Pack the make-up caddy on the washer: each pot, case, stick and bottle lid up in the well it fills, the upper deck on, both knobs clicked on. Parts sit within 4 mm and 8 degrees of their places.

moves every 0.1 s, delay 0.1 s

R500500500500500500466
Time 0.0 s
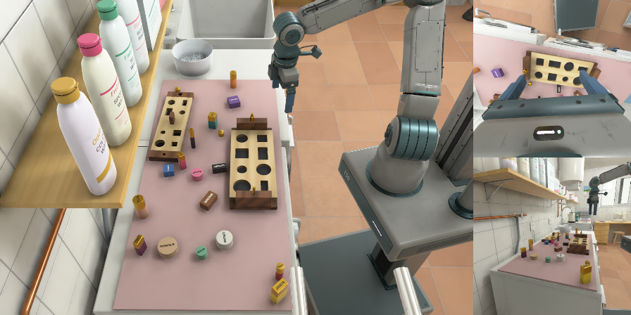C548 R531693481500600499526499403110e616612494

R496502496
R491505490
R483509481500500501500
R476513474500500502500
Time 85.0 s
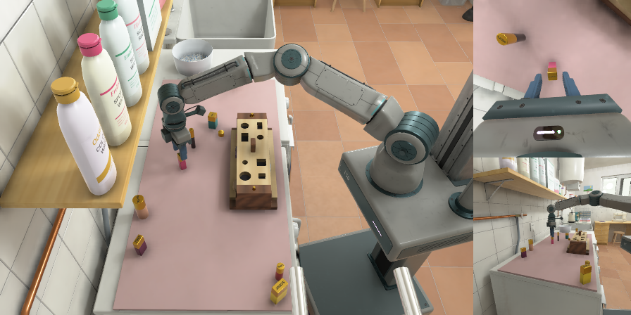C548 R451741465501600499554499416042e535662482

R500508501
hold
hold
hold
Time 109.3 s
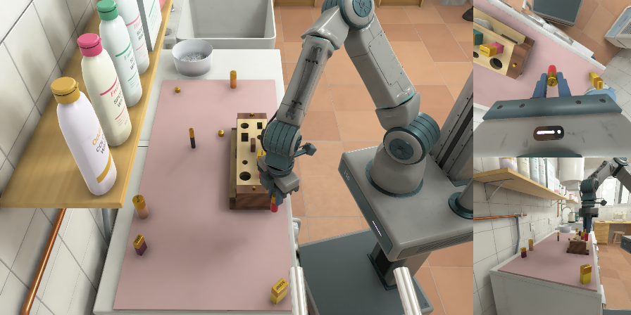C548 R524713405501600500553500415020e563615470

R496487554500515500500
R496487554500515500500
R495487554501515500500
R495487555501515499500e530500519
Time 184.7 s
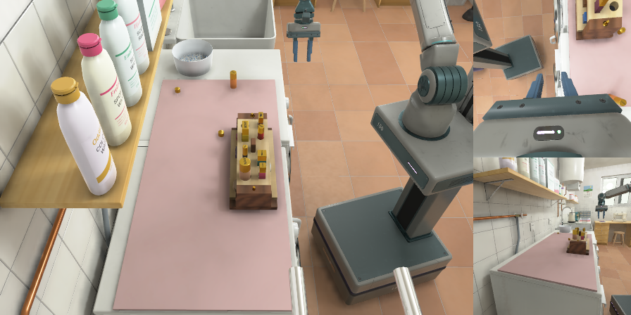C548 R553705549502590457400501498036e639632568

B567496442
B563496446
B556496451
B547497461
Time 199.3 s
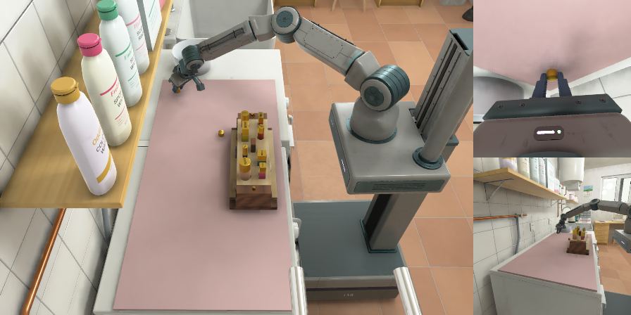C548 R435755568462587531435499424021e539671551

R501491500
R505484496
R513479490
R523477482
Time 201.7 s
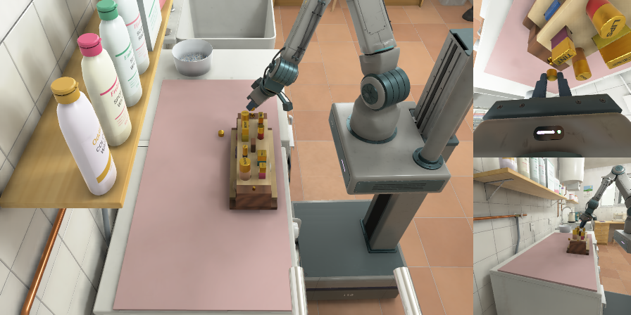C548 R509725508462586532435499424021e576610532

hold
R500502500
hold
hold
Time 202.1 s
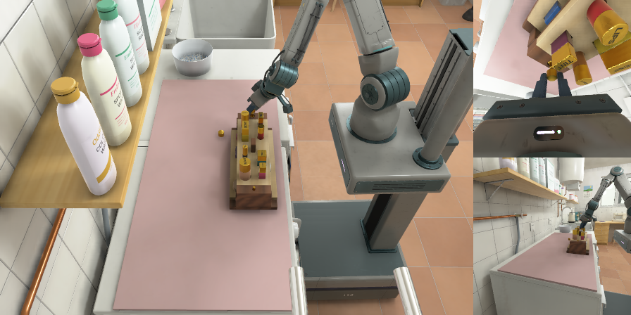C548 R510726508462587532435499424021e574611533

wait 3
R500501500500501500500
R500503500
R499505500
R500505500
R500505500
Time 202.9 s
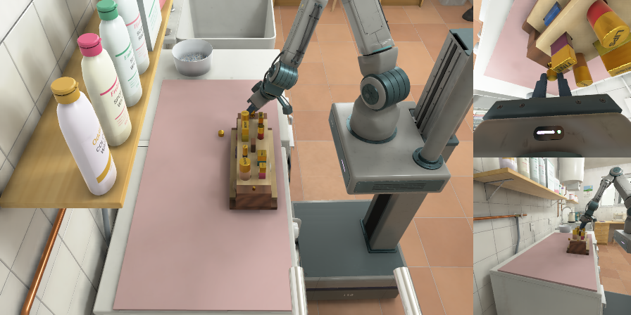C548 R509728507462587533434499425021e572612534

R500505500
R500506500
R500506500
R500506500
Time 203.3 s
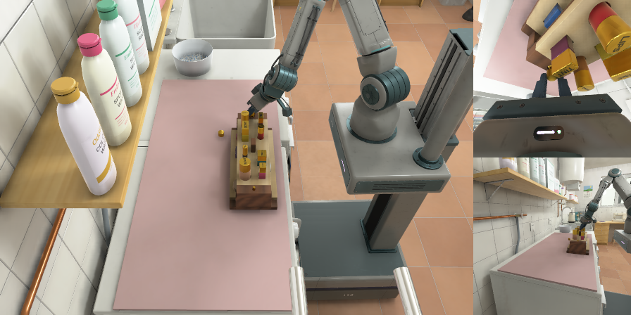C548 R510730507462587533434499425021e570614535

R500505500
R500505500
R500506500
R500508500499500499500
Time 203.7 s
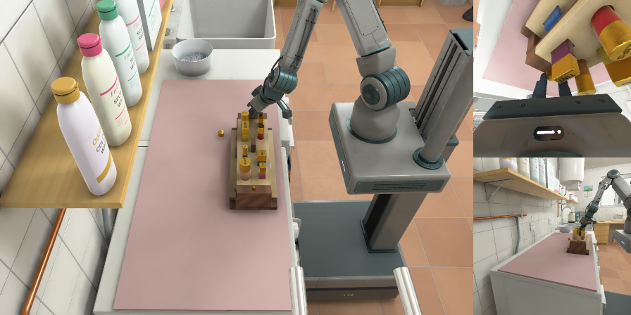C548 R510731507462586533434499425021e568615536

R500510500
hold
R499504500
R499500500
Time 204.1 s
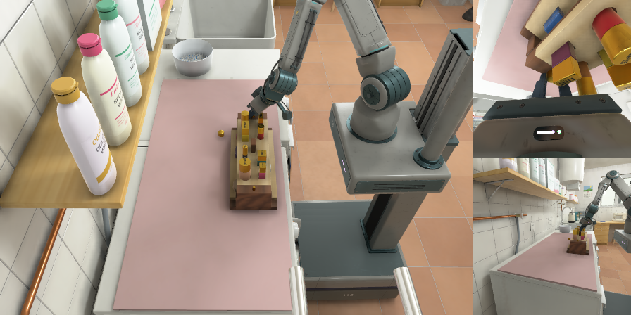C548 R510733507462586533434499425021e567617537

R499498500e503496497
R499496500
hold
hold
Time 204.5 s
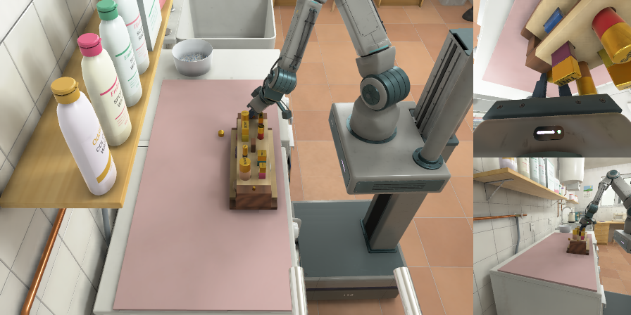C548 R510733507463587532434499425021e568616536

hold
R501500500500500500500
R501500500
hold
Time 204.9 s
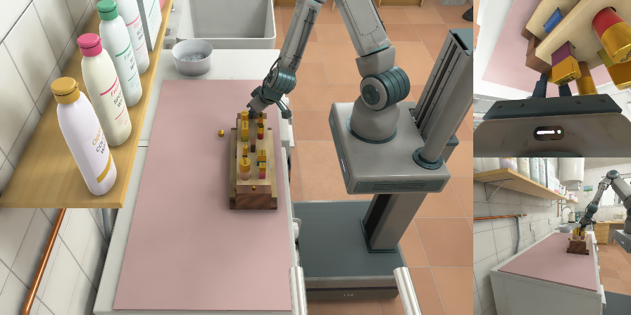C548 R509733507463587532434499425021e568616536

hold
R500500500
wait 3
R500500500500500500521
hold
hold
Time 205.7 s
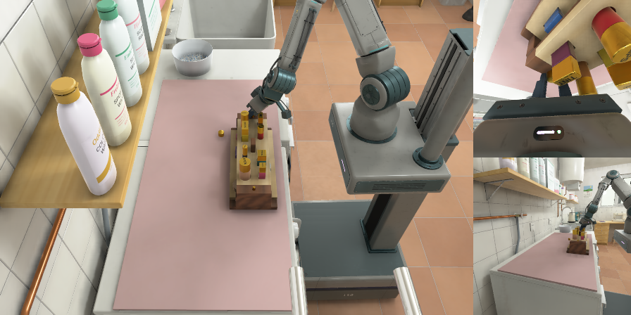C548 R509733507463587532434499425035e568616536

hold
hold
R500493500
R500483500
R499471500500499500500
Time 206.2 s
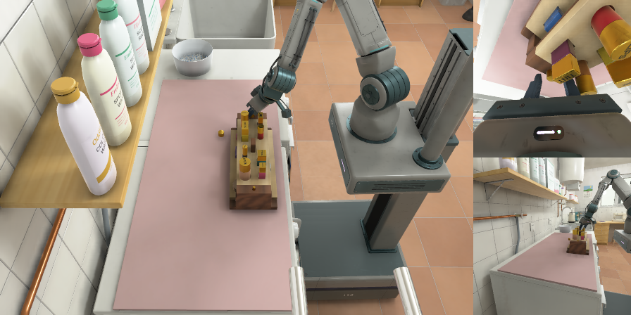C548 R509731508463587532434500425042e569615536

R498464500499497499500
R494462499498493498500
R490465498497489496500
R486474498496486494500
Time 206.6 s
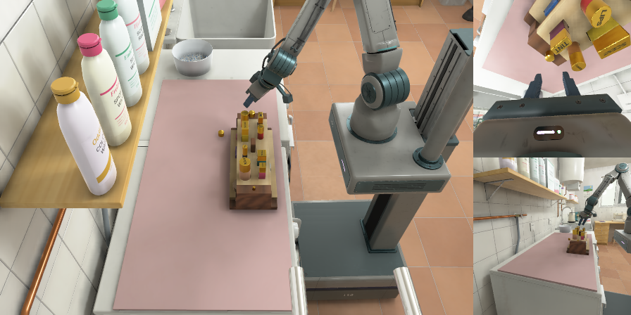C548 R508716507463588528439499420042e581607531

R484483498495484493500
R484491498496483493500
R485496498497482493500
R485500497497482493500
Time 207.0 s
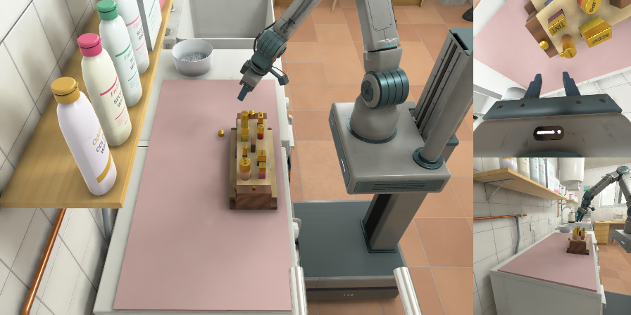C548 R502710507467593515459500409042e586610538

R484502498497482492500
R484504499498483492500
R485505498499483492500
R486507498499482492500
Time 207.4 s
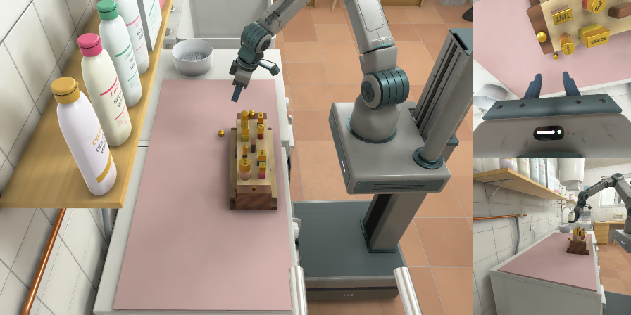C548 R495711506475597504483499402042e579620548

R486509499499482492500
R485511500500483492500
R485513499501483493500
R486516499501483493500
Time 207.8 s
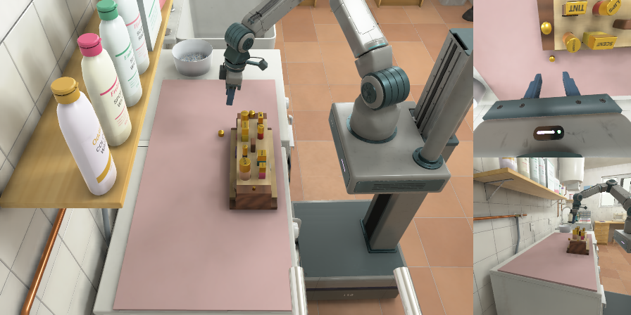C548 R489715505486599498508499400042e570630553

R487521500501484493500
R488527500501485493500
R488533500502486494500
R491539500502490495500
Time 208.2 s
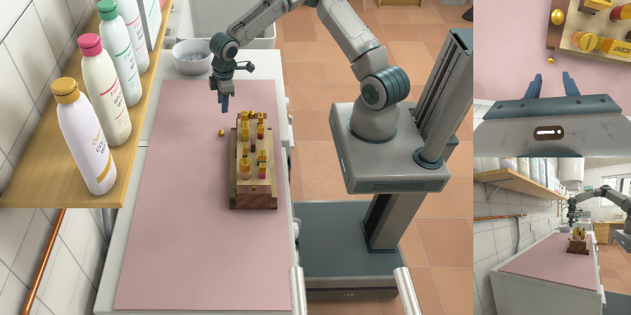C548 R484724505497600497530498405042e559640554

R494542500501494497500
R498539500501496499500
R499532500
R500523500
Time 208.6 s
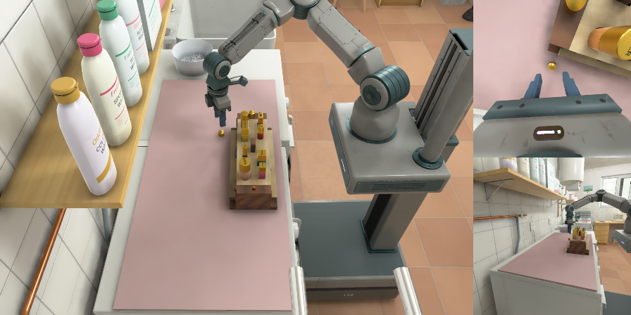C548 R482740505501600499539499408042e550650553

R500515500
R500507500
R500503500
hold
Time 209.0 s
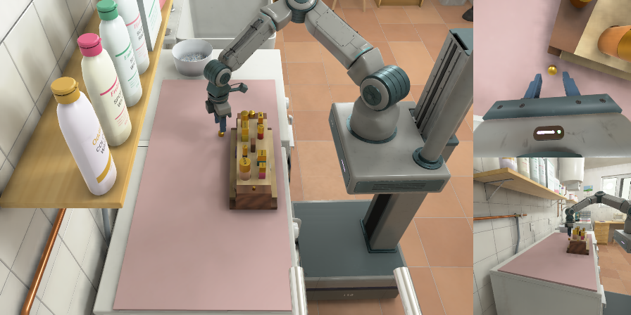C548 R482746505501600499539499408042e548653553

hold
hold
R500505500
R500511500
R500516500
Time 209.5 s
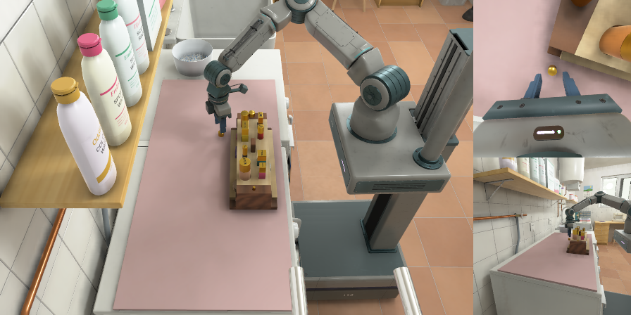C548 R482748505501600499539499408042e548654553

R500517500
R500515500
R500511500
R500506500
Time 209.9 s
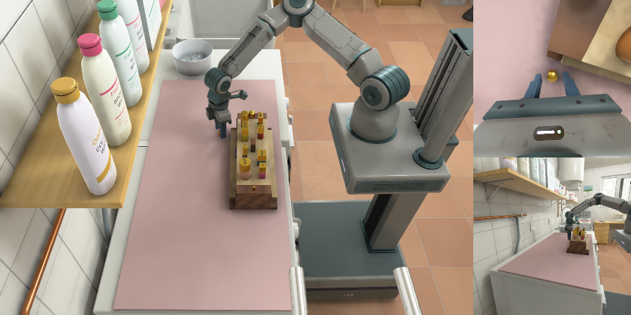C548 R482754505501600499538499408042e546657554

hold
R500501500
hold
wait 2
R500499500500500500470
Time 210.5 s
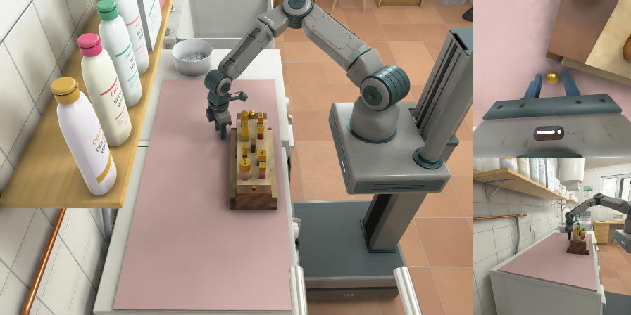C548 R482755505501600499538499408042e546658554

hold
hold
hold
R500497500
R500492500
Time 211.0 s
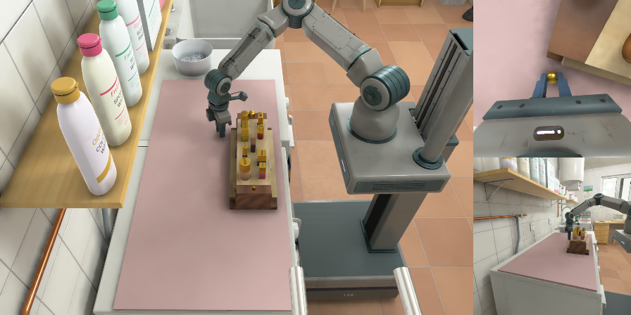C548 R482755505501600499538499408021e546658554

R501483499
R502474496500499500500e506488500
R504464490500497500500e507483498
R507457481500495500500
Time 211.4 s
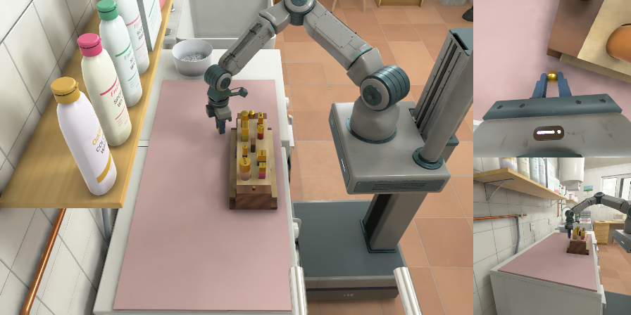C548 R482749504500600499539499408021e548655554

R510455472500494500500
R513459465500492499500
R514464460500490499500
R515468457500489500500
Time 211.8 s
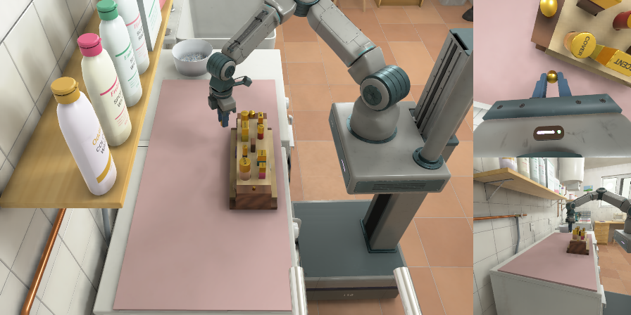C548 R486731494500600499547499412021e550645550

R516472454500489500500
R517475452500488499500
R517477451500488499500e489491478
R518479451500488500500
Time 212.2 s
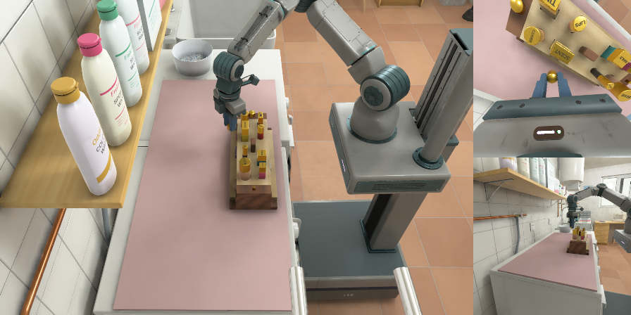C548 R493719476501600500560500420021e548638542

R518481451500488500500
R518483450500487500500
R518486448499487500500
R518490448499487500500
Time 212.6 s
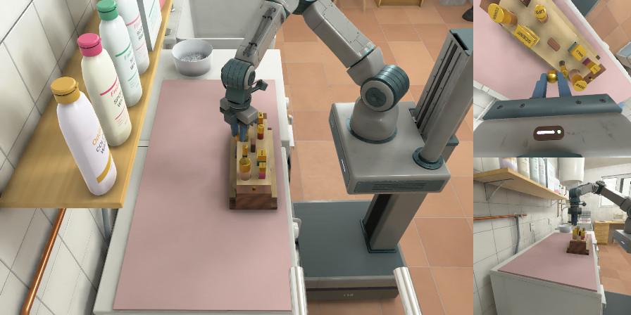C548 R500711456501600500573500432021e543634531

R518497449500487499500e481503467
R518507450500487499500e478508465
R515519457500489500500e479512469
R511531470499493500500
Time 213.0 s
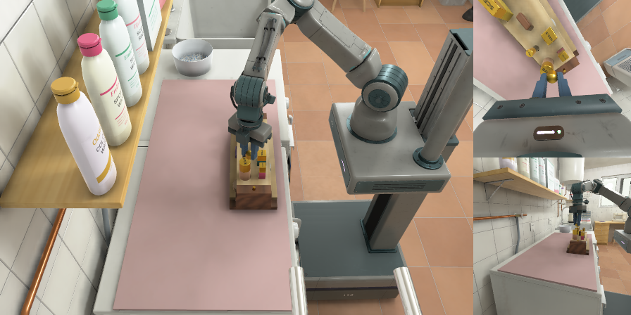C548 R508710435501600500585499447021e535634517

R506535483499496500500
R502531494
R501523498
R500516500
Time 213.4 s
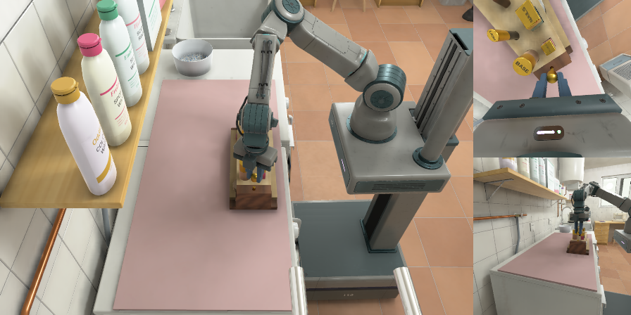C548 R511723426501600500588499453021e529640510

R500509500
R500504501
R500501501
hold
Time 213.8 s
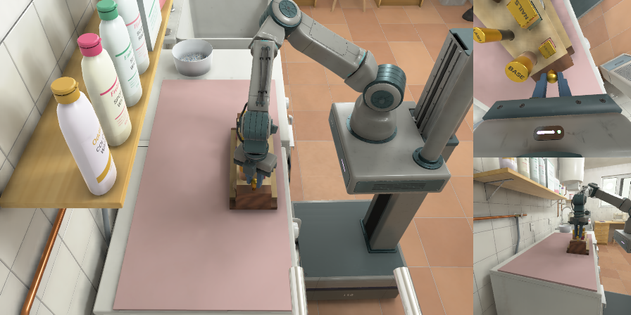C548 R511727426501600500588499453021e528642509

R500500500
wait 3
R500501500
R500503499501499501500
R500505499
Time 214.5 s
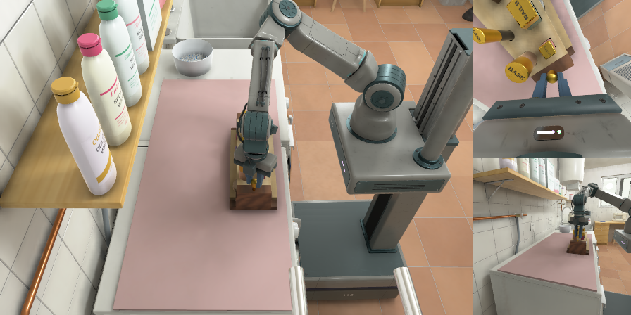C548 R511728426501600500588499453021e528642509

R500505499
R500505500
R500505500
R500505500
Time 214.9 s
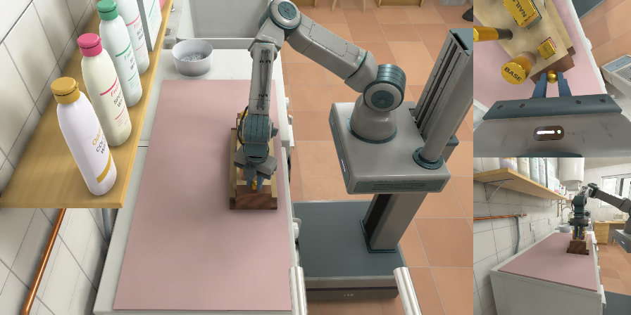C548 R511730426500600501589500454021e527643508

R500506500
R500507500
R500506500
R500505500
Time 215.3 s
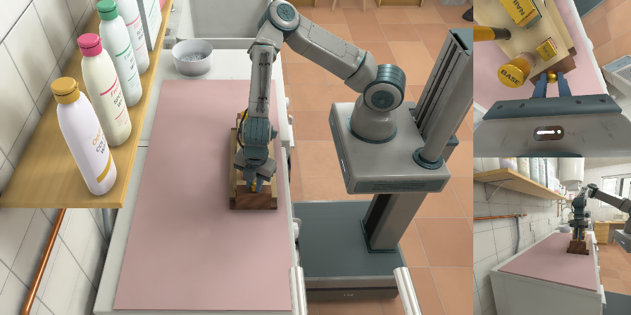C548 R511732426500600501589500454021e527644508

R500505500
R500507500
R500509500
R501509500500500500500
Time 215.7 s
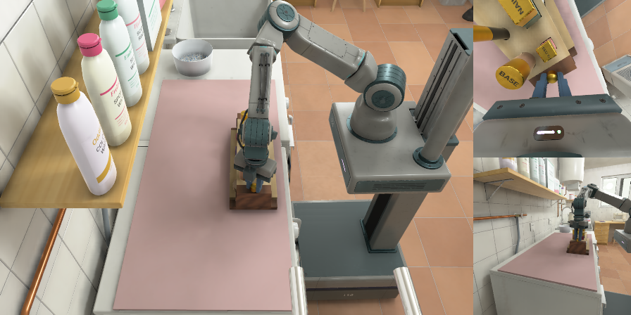C548 R511733426500600501589500454021e526644508

R501506500
R501503500
R501501500
R501499500
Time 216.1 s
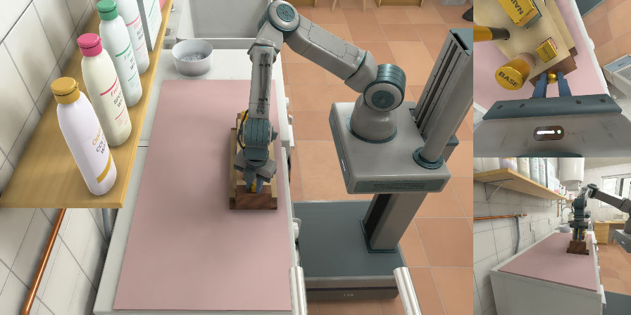C548 R511733426499600500589501454021e526644508

hold
hold
R501499500500500500521
hold
hold
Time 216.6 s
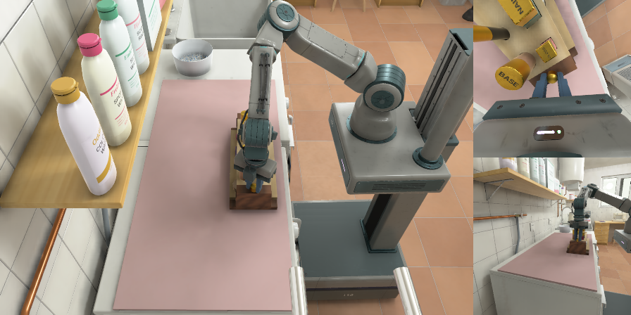C548 R511733426500600501589501454029e527644508

hold
R499498500
R499491500
R499481500
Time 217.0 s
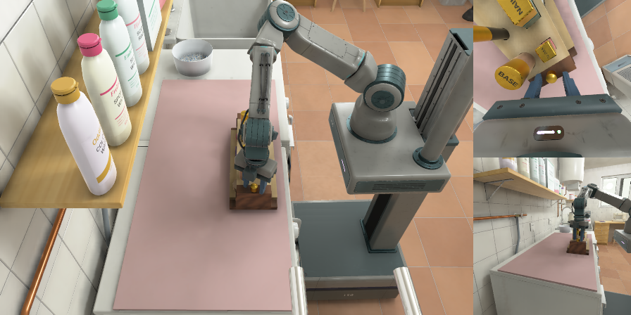C548 R511733426500600501589501454042e527644508

R500469500
R501460501
R507453501e514480506
R515453500e516479506
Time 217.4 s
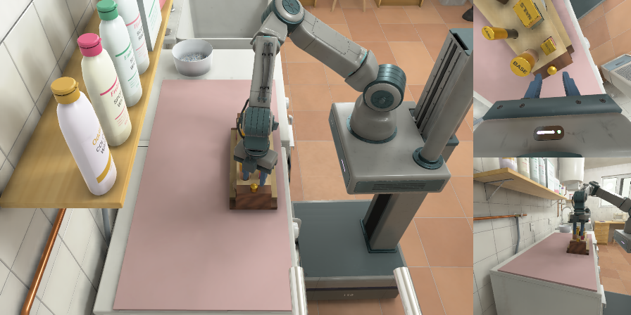C548 R511721426499600500589501454042e530638509

R530464500e518478506
R542478501e517480506
R542490501
R535497501
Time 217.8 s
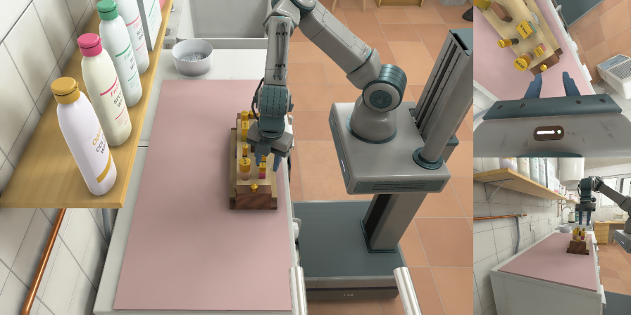C548 R521706426499600500589501454042e537630512

R524501501
R515501501
R507500500
hold
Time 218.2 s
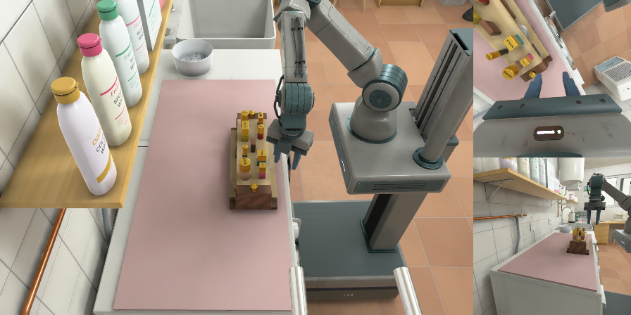C548 R532705427499600501589501454042e541626512

R500500500
hold
hold
hold
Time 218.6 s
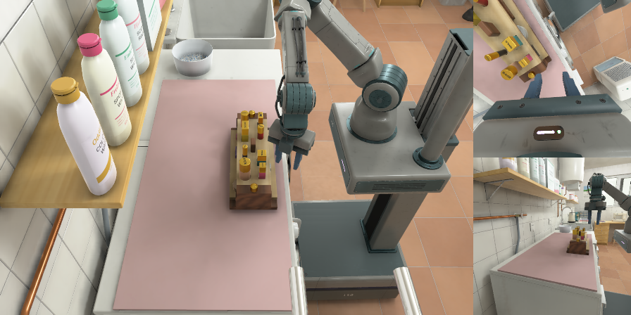C548 R533705427499600501589501454042e541626512

hold
hold
hold
hold
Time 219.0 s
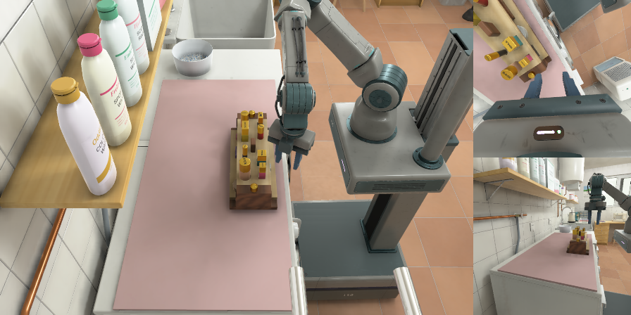C548 R533705427499600501589501454042e541626512

hold
hold
hold
hold
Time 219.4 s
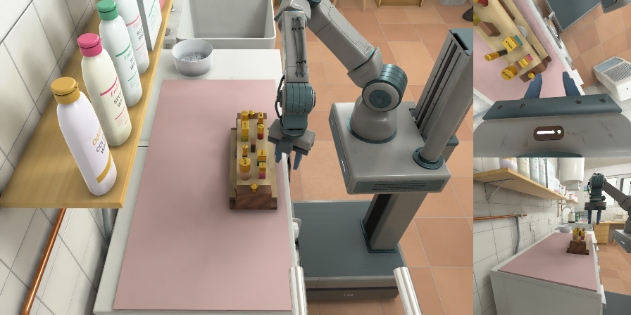C548 R533705427499600501589501454042e541626512

done
